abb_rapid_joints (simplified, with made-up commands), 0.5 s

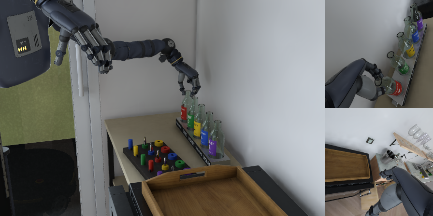R joints -7 133 23 126 101 -51 57, 456 -255 565, 0 0 -100, 100 0 0, 96, tips 15 -12 123, 21 106 124, 4 106 125, -13 107 122, -28 104 102. L joints 6 49 38 48 64 -67 -62, 383 723 168, 0 0 -100, -100 1 0, 22, tips 15 -27 125, 24 -64 126, 6 -64 126, -10 -43 56, -22 -41 51. Torso joints 898. Base. Camera 939 -1048 819, -33 87 -36, 93 36 0
T_ROB_R: MoveAbsJ [-6.7,132.8,23.2,125.7,101.2,-50.7,56.5], v10, fine, tool0;
T_ROB_R: g_MoveTo 96.0;
T_ROB_R: Set_thumb [14.9,-12.0,123.1];
T_ROB_R: Set_index [21.1,105.6,124.2];
T_ROB_R: Set_middle [4.0,106.3,125.3];
T_ROB_R: Set_ring [-12.5,106.7,121.6];
T_ROB_R: Set_little [-28.2,104.4,102.2];
T_ROB_L: MoveAbsJ [5.5,48.9,38.2,47.5,64.1,-67.3,-61.9], v10, fine, tool0;
T_ROB_L: g_MoveTo 22.1;
T_ROB_L: Set_thumb [14.8,-27.2,124.7];
T_ROB_L: Set_index [23.9,-64.3,125.7];
T_ROB_L: Set_middle [5.9,-64.2,125.7];
T_ROB_L: Set_ring [-10.1,-43.3,55.7];
T_ROB_L: Set_little [-21.8,-41.5,50.8];
Set_torso [897.8];
Set_base [0.0,0.0,0.0];

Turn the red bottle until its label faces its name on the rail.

T_ROB_R: MoveAbsJ [-6.6,132.7,23.1,125.8,101.1,-50.7,56.5], v10, fine, tool0;
T_ROB_L: MoveAbsJ [0.8,49.3,41.0,57.5,63.6,-71.3,-54.3], v80, fine, tool0;
T_ROB_L: g_MoveTo 44.6;
T_ROB_L: Set_thumb [14.9,-15.4,124.4];
T_ROB_L: Set_index [23.9,-77.6,125.7];
T_ROB_L: Set_middle [5.9,-77.5,125.7];
T_ROB_L: Set_ring [-10.1,-41.7,59.2];
T_ROB_L: Set_little [-21.8,-41.0,53.3];
